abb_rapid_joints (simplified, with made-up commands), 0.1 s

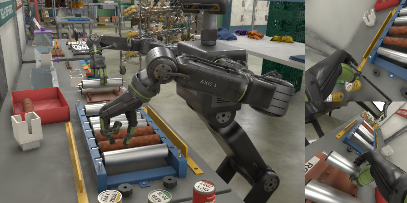R joints 81 81 -73 86 128 -93 -80, 386 -407 1033, -1 6 -100, 0 100 6, 38, tips 15 19 124, 24 72 125, 6 72 125, -9 40 61, -21 39 55. L joints 116 78 -98 86 107 -73 -21, 482 441 1115, 0 0 -100, -87 49 0, 10, tips 15 -29 124, 15 -64 125, 6 -44 74, -10 -41 66, -22 -39 60. Torso joints 427. Base. Camera 623 1147 1457, -29 -90 -32, -95 31 0
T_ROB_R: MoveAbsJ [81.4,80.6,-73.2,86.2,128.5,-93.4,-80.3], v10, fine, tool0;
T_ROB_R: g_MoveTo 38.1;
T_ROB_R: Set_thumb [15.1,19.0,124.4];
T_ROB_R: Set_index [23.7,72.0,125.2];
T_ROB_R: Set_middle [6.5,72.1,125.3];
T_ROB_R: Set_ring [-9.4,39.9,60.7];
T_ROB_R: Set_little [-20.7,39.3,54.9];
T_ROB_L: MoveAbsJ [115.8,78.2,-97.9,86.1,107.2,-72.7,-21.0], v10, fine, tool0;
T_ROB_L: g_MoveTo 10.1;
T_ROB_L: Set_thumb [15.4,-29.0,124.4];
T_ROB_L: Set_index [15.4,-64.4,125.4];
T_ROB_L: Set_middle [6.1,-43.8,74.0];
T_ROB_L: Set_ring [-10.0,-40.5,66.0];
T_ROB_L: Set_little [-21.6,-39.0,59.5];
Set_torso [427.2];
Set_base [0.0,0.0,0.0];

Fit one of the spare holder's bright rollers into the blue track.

T_ROB_R: MoveAbsJ [85.7,78.6,-72.0,90.6,129.0,-93.7,-71.7], v300, fine, tool0;
T_ROB_R: g_MoveTo 23.6;
T_ROB_R: Set_thumb [16.8,40.4,119.2];
T_ROB_R: Set_index [22.6,61.5,123.0];
T_ROB_R: Set_middle [6.0,60.9,121.4];
T_ROB_R: Set_ring [-9.9,39.9,58.0];
T_ROB_R: Set_little [-20.5,39.3,53.6];
T_ROB_L: MoveAbsJ [115.4,78.2,-97.4,86.0,107.2,-72.7,-21.0], v20, fine, tool0;
T_ROB_L: g_MoveTo 9.8;
T_ROB_L: Set_thumb [15.3,-29.1,124.3];
T_ROB_L: Set_index [14.9,-64.6,125.3];
T_ROB_L: Set_middle [6.0,-43.9,74.2];
T_ROB_L: Set_ring [-10.0,-40.7,65.2];
T_ROB_L: Set_little [-21.4,-38.9,59.6];
Set_base [-0.1,-0.2,0.0];
